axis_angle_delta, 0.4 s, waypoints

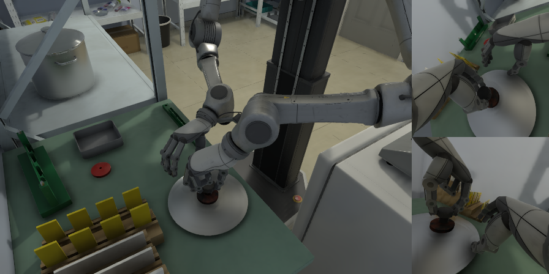R 558 159 887, 47 34 -81, 87 -7 48, 62, tips 12 12 134, 25 90 136, 6 89 135, -11 90 131. L 557 251 910, -1 1 -100, -80 60 1, 28, tips 14 -23 134, 25 -68 136, 6 -66 135, -11 -46 60. Base. Camera 841 613 1476, -46 -59 -66, -78 62 0

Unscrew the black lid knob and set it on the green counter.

right position: 0.1 0.1 -0.4; rotation: 0.97 -0.10 -0.21 0.7; gripper: 6.8; thumb: -0.1 -0.8 0.0; index: 0.0 0.0 0.0; middle: 0.0 0.0 0.0; ring: 0.0 0.0 0.0
left position: -0.1 -0.3 -0.2; rotation: 0.00 -0.02 1.00 48.6; gripper: 1.4; thumb: 0.2 -2.6 -0.7; index: -0.2 1.3 -0.4; middle: 0.1 0.8 -0.4; ring: 0.0 0.1 0.1
base: 0.0 0.0 0.0
